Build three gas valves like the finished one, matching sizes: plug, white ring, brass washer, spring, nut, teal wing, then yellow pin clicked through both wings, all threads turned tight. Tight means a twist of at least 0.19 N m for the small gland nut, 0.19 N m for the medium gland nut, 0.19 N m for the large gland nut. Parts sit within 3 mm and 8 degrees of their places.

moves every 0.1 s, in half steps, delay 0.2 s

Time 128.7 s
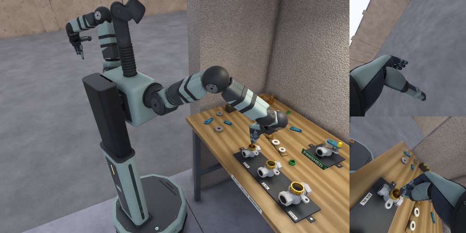C536 R576677439499600500473500596000t512536605i520541605m505543605r492534553e527589419 L337628613498600502542503409081t513510603i518411604m503411605r489410602e404561558

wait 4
Rr500500499
Rt501504499i499500500
hold
hold
Ri501500500
Rt500503499
Rr500500501
hold
Rt501503499i499500499
Rt501504499
Rt501502499i500501500m500500499
Rt501496500i501507501m500505500
Rt501489500i501512501m500511500r500500501
Rt501486500i501512500m500513500
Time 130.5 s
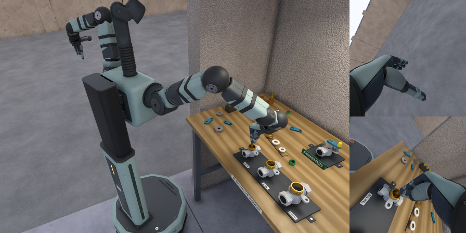C536 R576677439499600500473500596000t512534605i520543606m505546605r492534554e527589419 L337628613498600502542503409081t513510603i518411604m503411605r489410602e404561558

Rt500489500i500511499r500500501
Ri500508499
hold
hold
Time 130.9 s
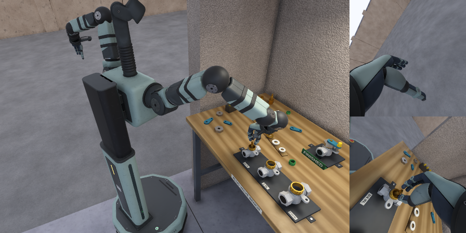C536 R576677439499600500473500596021t513522605i520555605m505557605r492534555e527589419 L337628613498600502542503409081t513510603i518411604m503411605r489410602e404561558

hold
hold
R498502500
R498508502
R497514505
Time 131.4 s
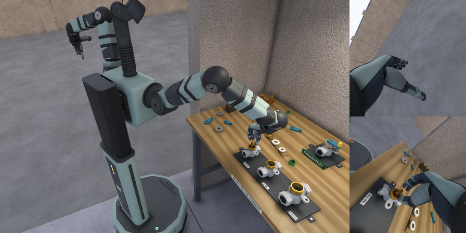C536 R576677439499600500473500596023t513522605i520557605m505557605r492534555e528589419 L337628613498600502542503409081t513510603i518411604m503411605r489410602e404561558

R496516503
R498516500
R498516500
R498512500
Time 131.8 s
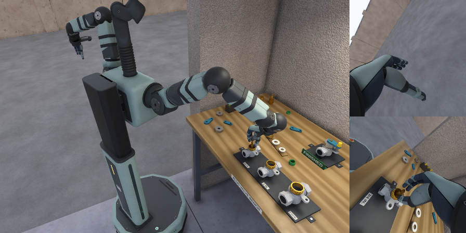C536 R576681439499600500473500596023t513522605i520557605m505557605r492534555e529591420 L337628613498600502542503409081t513510603i518411604m503411605r489410602e404561558

hold
hold
hold
hold
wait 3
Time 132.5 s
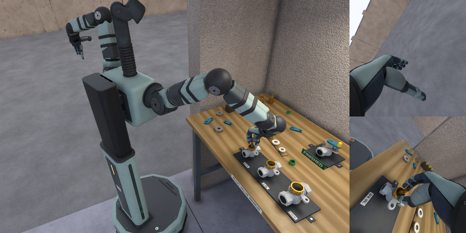C536 R576682439499600500473500596023t513522605i520557605m505557605r492534555e530591420 L337628613498600502542503409081t513510603i518411604m503411605r489410602e404561558

R498500500
R498502500 L498504500
R498504498 L498506500
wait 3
Rt500504500i500498500m500498500
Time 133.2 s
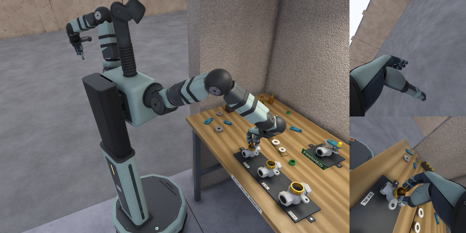C536 R576683439499600500473500596022t513522605i520557605m505557605r492534555e530592420 L338629613498600502542503409081t513510603i518411604m503411605r489410602e404561559

Rt500506500i500495500m500495500
Rt500506500
Rt500505500i500495500m500495500
Rt500505500i500495500m500495500
R496498499t500505500i500495500m500495500
Rt500505500i499500500m500497500
